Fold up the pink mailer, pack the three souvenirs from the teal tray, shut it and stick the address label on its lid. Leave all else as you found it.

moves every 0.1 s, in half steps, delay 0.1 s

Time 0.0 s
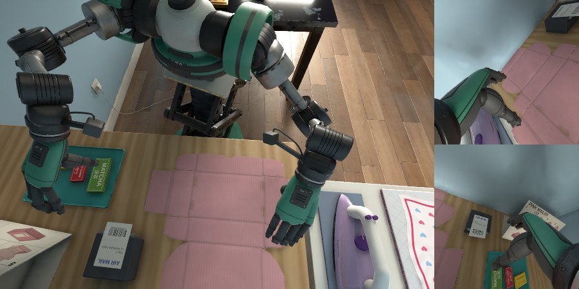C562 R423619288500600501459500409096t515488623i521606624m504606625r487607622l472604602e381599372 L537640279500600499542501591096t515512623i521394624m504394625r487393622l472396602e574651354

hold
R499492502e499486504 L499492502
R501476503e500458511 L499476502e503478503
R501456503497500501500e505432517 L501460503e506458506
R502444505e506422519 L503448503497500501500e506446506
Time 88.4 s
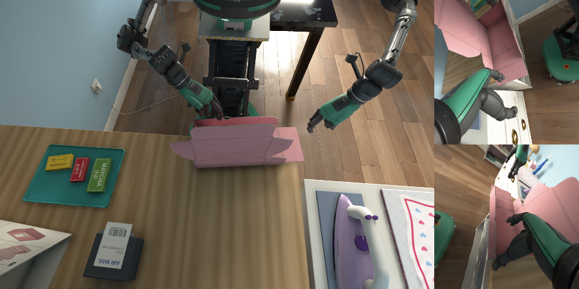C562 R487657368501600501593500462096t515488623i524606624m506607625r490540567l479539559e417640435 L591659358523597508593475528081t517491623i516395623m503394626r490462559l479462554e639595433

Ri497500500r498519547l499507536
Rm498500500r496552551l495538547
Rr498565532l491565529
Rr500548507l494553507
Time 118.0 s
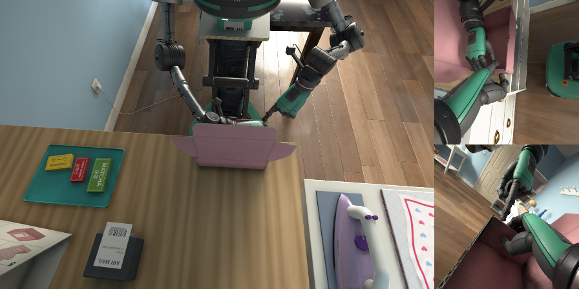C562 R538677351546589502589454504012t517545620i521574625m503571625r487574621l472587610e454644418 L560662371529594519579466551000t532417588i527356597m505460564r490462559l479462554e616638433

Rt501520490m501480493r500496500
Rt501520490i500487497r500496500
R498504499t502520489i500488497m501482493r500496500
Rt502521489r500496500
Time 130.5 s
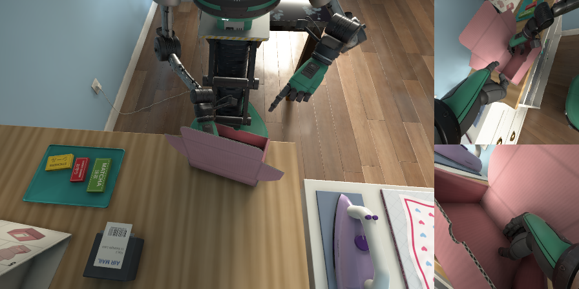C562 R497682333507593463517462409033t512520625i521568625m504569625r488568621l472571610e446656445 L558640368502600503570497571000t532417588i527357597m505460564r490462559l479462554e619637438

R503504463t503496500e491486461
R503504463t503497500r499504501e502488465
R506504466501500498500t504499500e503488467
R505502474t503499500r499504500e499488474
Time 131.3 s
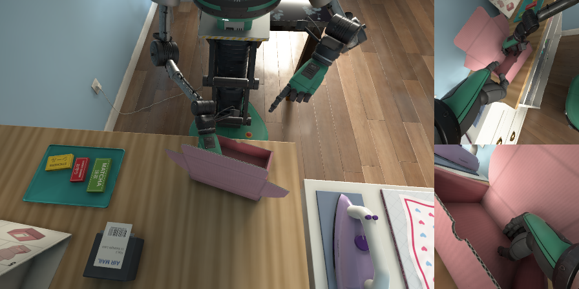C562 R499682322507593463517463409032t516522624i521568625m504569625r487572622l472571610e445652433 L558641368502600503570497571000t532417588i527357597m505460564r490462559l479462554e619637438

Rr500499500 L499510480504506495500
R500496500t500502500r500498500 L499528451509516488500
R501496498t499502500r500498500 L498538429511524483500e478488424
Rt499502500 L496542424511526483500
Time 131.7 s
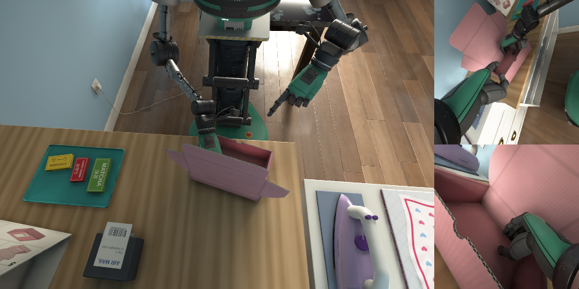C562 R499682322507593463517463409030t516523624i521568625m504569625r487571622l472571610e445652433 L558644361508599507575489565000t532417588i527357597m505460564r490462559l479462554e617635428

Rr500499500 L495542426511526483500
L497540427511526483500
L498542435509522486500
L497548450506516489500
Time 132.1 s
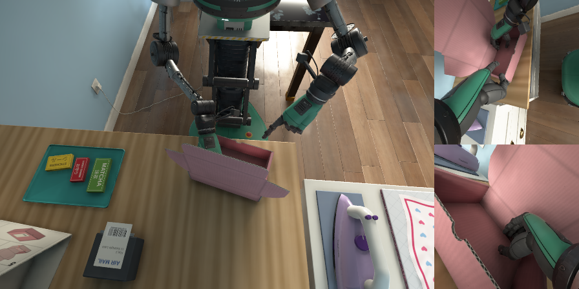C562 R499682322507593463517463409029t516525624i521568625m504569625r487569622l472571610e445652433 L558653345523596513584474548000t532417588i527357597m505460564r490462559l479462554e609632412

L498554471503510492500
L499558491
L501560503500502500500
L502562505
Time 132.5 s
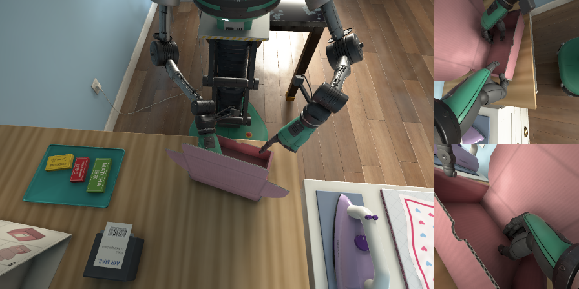C562 R499682322507593463517463409029t516525624i521568625m504569625r487569622l472571610e445652433 L558663340528595514585469542000t532417588i527357597m505460564r490462559l479462554e606633411

R500498500 L502546507
L504520512
L505502515
L505498517
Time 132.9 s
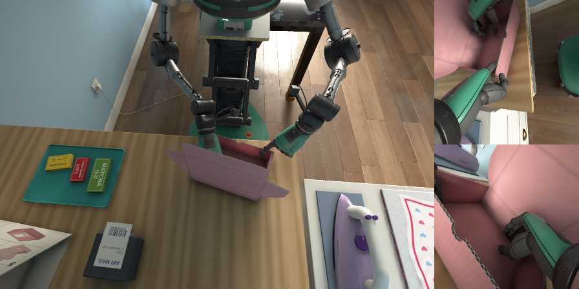C562 R499682322507593463517463409029t516525624i521568625m504569625r487569622l472571610e445652433 L558673341528595514585469541000t532417588i527356597m505460564r490462559l479462554e606635414

L502498518
L496500518
L491500520i501501501
L487500523
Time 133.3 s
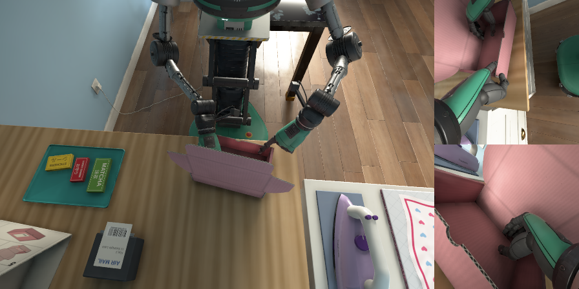C562 R499682322507593463517463409029t516525624i521568625m504569625r487569622l472571610e445652433 L558672345528595514585469542000t532417588i526356597m505460564r490462559l479462554e608636416

Rr501501500 L484498526i502501501
L482498526
L483500524i501500500
L482500521i500499499
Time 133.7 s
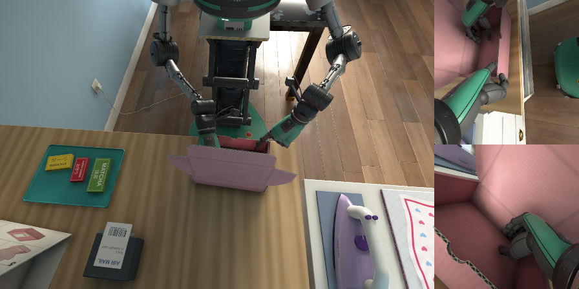C562 R499682322507593463517463409029t516525624i521568625m504569625r488569622l472571610e445652433 L555672350528595514585469542000t532417588i528357597m505460564r490462559l479462554e609637419

Rr499500500 L482500519i499499499
L486500516i498499499
L491500512
hold
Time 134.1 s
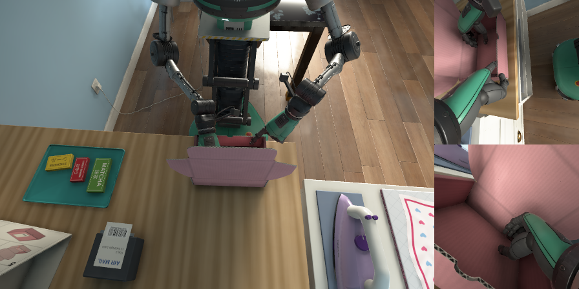C562 R499682322507593463517463409029t516525624i521568625m504569625r487570622l472571610e445652433 L552673354528595514585469542000t532417588i526356596m505460564r490462559l479462554e609638420

Li501501501
Li502501501
Li504502502
Li504502502
hold
Li501501501
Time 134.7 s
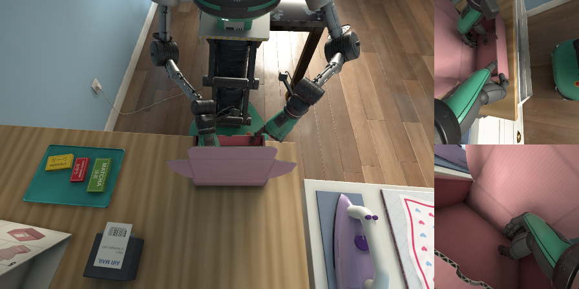C562 R499682322507593463517463409029t516525624i521568625m504569625r487570622l472571610e445652433 L551673355528595514585469542000t532417588i528357597m505460564r490462559l479462554e609638421

R502496505 L499490496i498500500
R506488519500498500500 L498468487i496499499
R508484524500492500500 L498444482
R512490519498480499500 L497426486497498501500i499499499
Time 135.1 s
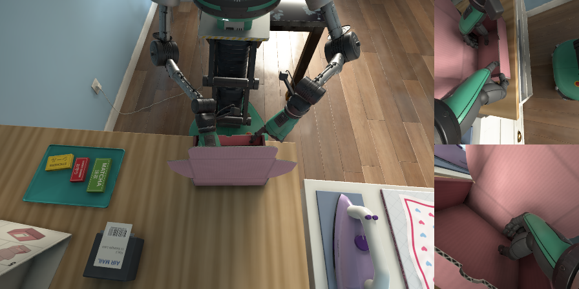C562 R500680324507593463518462409029t516525624i521568625m504569625r487570622l472571610e444652434 L551670353528595514585469542000t532417588i527357598m505460564r490462559l479462554e608637419

R515496512498470499500 L490422488494494504500
R514498509499466497500 L476432483491488512500i501500500
R514500507499466497500 L467442480488482517500
R514500507497466497500 L463448478485478518500
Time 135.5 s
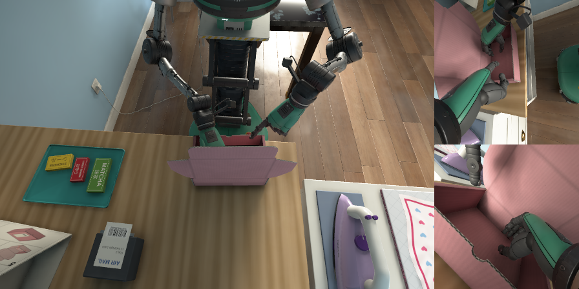C562 R503679327516592465537461416029t515525624i521568625m504569625r487570622l472571610e434648432 L548653349521597510584476549000t532417588i526357597m505460564r490462559l479462554e606635413

R514500507497464497500 L461450478482478519500
R514498507499464497500 L461450478482480519500
R514498507498464499500 L461450479484480520500
R516500508497464497500 L461450478484478520500
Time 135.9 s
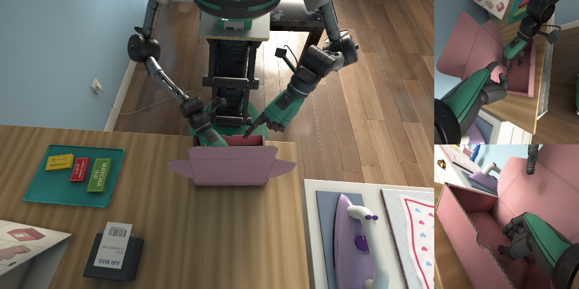C562 R507679329526591468557459429029t515525624i521568625m504569625r487570622l472571610e425639424 L539642344507600500577495563000t532417588i526357597m505460564r490462559l479462554e602636412

R514500507499464497500 L461452478482478519500
R512500507499466497500 L461452479482480519500e470512494
R511502506498470499500e495464466 L461450479482480519500
R511508506498476499500e509490482 L463450480482480519500
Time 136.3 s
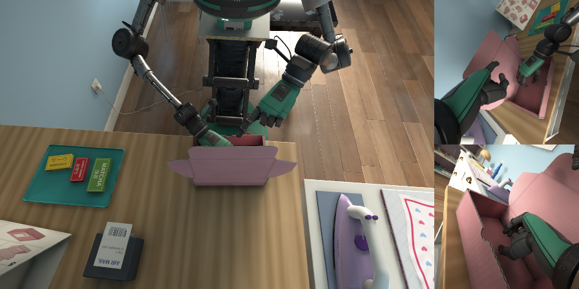C562 R510680331534590475572457446029t515525624i521568625m504569625r487570622l472571610e421629416 L530632339493599488566514574000t532417588i526357597m505460564r490462559l479462554e596638410

R509514503499482497500e515508495 L467458484486482516500
R506522502 L482478491492490510500
R502522501
R501514503
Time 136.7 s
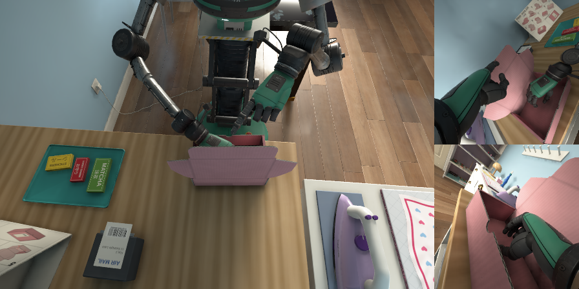C562 R512683332538590477577456454027t516526624i521568625m504569625r487570622l472571610e424631415 L524624336485597479556526579000t532417588i526357597m505460564r490462559l479462554e593639409

hold
Rt499496501
Rt500495501
Rt500494501
Rt500493502
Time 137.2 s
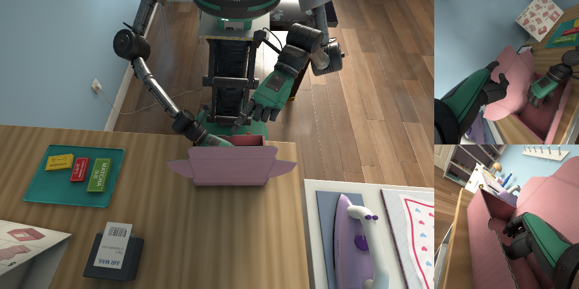C562 R511683332538590477577456454025t515529623i521568625m504569625r487570622l472571610e424631415 L524625336485597479556526579000t532417588i526357597m505460564r490462559l479462554e593639409

L501502496
Rt500492502
Rt500492502
Rt500491501
R502512501t499490501
hold
Rt499490502
R500514500
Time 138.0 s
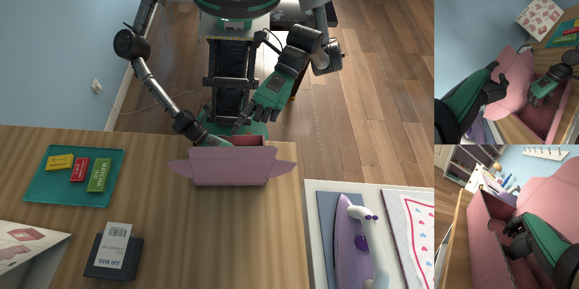C562 R512683332538590477577456454026t515527624i521568625m504569625r487570622l472571610e424631415 L524625336485597479556526579000t532417588i526357597m505460564r490462559l479462554e593639409

R499516502t500489502
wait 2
Rt499488502
Rt499487501
hold
Rt499486501
Rt499486502
Rt499486502 L499498496
Rt499485502 L500482470500498500500
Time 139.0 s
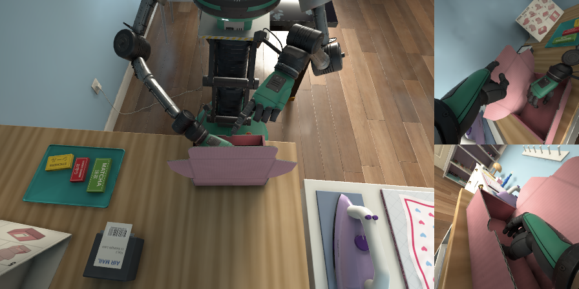C562 R512683332538590477577456454026t515527624i521568625m504569625r487570622l472571610e424631415 L524625336485597479556526579000t532417588i526357597m505460564r490462559l479462554e593639409

L503462439500496500500
Rt499485502 L503472420
R499518502t499485502 L500500417
Rt499484502 L501524443
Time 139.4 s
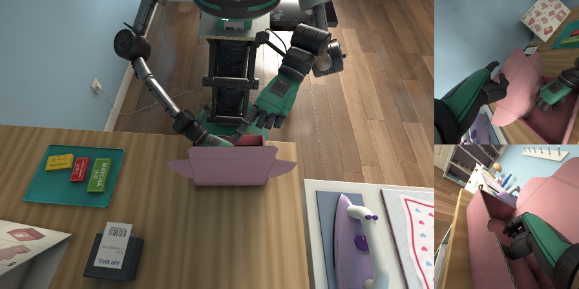C562 R512683332538590477577456454027t515526624i521568625m504569625r487570622l472571610e424631415 L525619326485597479555526579000t532417588i526357597m505460564r490462559l479462554e590634402

L502534477
L501532504
R499518502 L500522519500500500500
Rt498484501 L499516525
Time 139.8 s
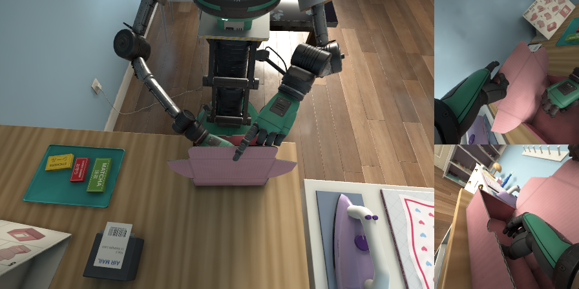C562 R512683331538590477577456454027t515526624i521568625m504569625r487570622l472571610e424631415 L525625320485597479555526579000t532417588i526357597m505460564r490462559l479462554e589635403

Rt498483501 L499516525
L500518523
L500522519i501502502
L499528515i501504505
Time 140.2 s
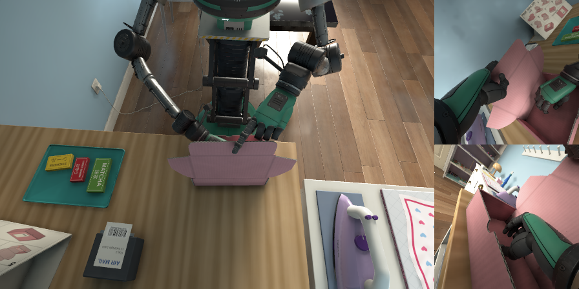C562 R512683331538590477577456454028t515525624i521568625m504569625r487570622l472571610e424631415 L525628325485596478555527579000t532417588i526355594m505460564r490462559l479462554e591638406

L500530513i501505507
L500532513503500497500
L500538513i500508509l499501501
R497518501 L503542516i499513515
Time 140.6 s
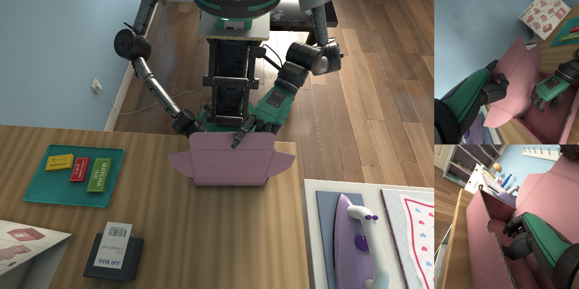C562 R512683332538590477577456454028t514525624i521568625m504569625r487570622l472571610e424631415 L525630329483596476554529579000t532417588i528352591m505460564r490462559l479462554e593640410

Rt500484502 L506542519511500493500i498513515l498501501
R496520499t501484502 L507546522i497514514l499500501
L510554520i495513514l500499500
R498520499t501483501 L514556514i494511511r500499501l502499499
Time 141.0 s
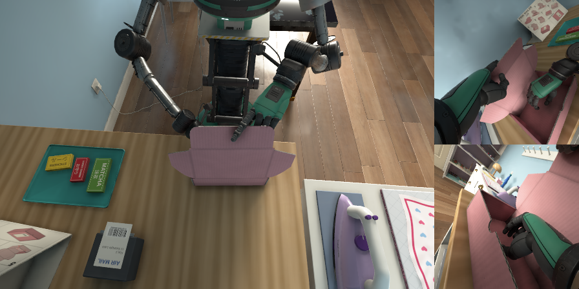C562 R512683332538589477577455454027t514526624i521568625m504569625r487570622l472571610e424631415 L525633334483595475554530578000t532417588i528356596m505460564r490463558l477463555e595643414

L521544506i494508507
R499520502t500482501 L526542492505500498500i495508508r500498502
L528540480503498499500i496510510l501500500
L523544472503498499500i498513514
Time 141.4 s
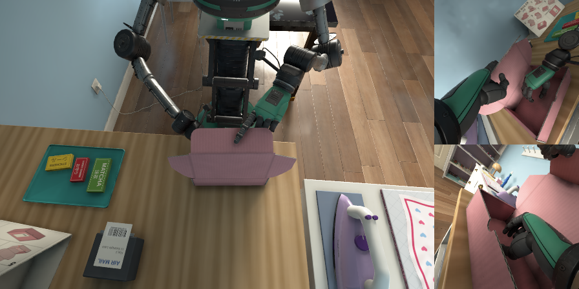C562 R512683332538590477577455454027t515527624i521568625m504569625r487570622l472571610e424631415 L528641336483595475555530578000t532417588i526352592m505460564r490462559l479462554e599645421

L513546469502498501500i499513515r500500501
Rt500482501 L508546467i498513515r499502500
L505544463504498499500i495513515r499503499
L505542462503498499500i492513514r499502498
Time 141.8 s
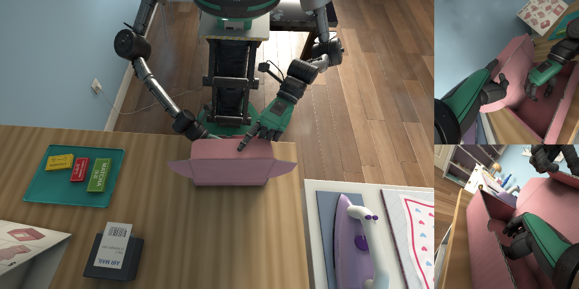C562 R512683332538590477577456454027t515526624i521568625m504569625r487570622l472571610e424631415 L529646331481594472554534577000t532417588i530352591m505460564r490462560l479462555e599645423

Rt500482502 L505540463503498499500i490513514r500500499
L503536463502498501500i491514513
Rt500483502 L501530462500498500500i494512510
L500524470i499506505
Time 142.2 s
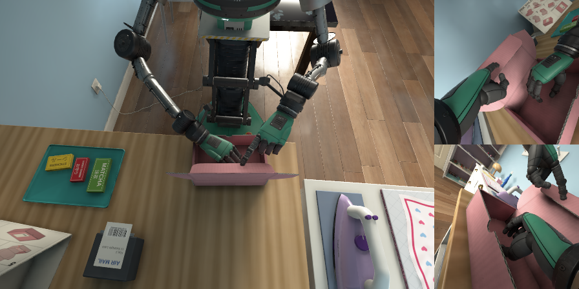C562 R512683331538590477577456454028t515525624i521568625m504569625r487570622l472571610e424631415 L530652324479593471554536576000t532417588i523361601m505460564r490463559l479462554e597646422

L502516484503498499500i505498498
L501504503i511492492
L500494519505498498500i514489488
L499484533506500496500i511490486
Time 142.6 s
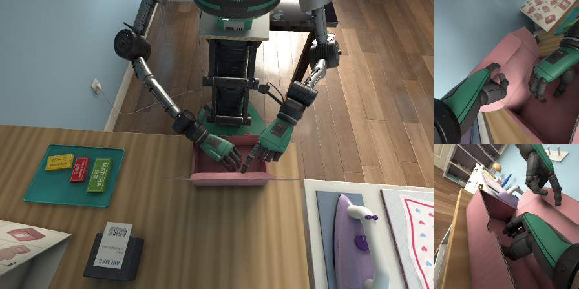C562 R512683331538590477577456454028t515525624i521568625m504569625r487570622l472571610e424631415 L530654322479593470553536576000t532417588i527361601m505460564r490463559l479462554e597646421

Rt500484502 L499478544506500496500i503492488
L501472545508500496500i493497496
L500466542508500495500i485504507
L500462536508500495500i485510514
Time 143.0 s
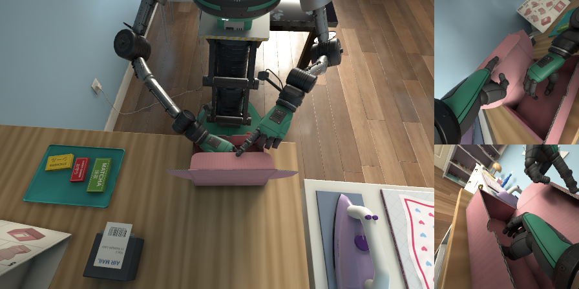C562 R512683331538590477577456454027t515526624i521568625m504569625r487570622l472571610e424631415 L530649332482595474554532578000t532417588i533349586m505460564r490463559l479462554e600646424

L502458530508500495500i485512514
L502452518508500495500i490514513
L501448504508500495500i498512511
L501462498i509503504
